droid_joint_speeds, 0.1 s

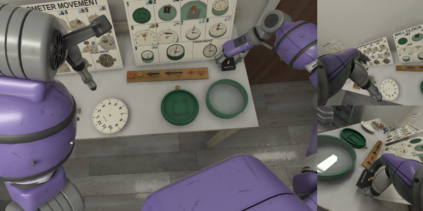R joints 108 69 -89 59 128 -72 -79, 520 -456 61, 0 0 -100, 50 87 0, 51, tips 16 13 124, 24 79 125, 6 79 125, -10 43 56. L joints 132 4 -45 65 48 -115 41, 581 20 438, 0 0 -100, -100 0 0, 96, tips 15 12 123, 21 -106 124, 4 -106 125, -13 -107 122. Torso joints 417. Base. Camera 296 -24 777, 31 -12 -94, -55 -83 -8

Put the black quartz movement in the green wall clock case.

[0.23, 0.42, 0.11, 0.83, -0.23, -0.03, 0.56, 0.62, 0.000, 0.000, 0.000, 0.000, 0.000, 0.000, 0.000, 0.000, 0.000, 0.000, 0.000, 0.000, 0.00, 0.00, 0.00, -0.02, 0.00, 0.01, -0.01, 0.00, 0.000, 0.000, 0.000, 0.000, 0.000, 0.000, 0.000, 0.000, 0.000, 0.000, 0.000, 0.000, 0.000, 0.000, 0.000, 0.00]
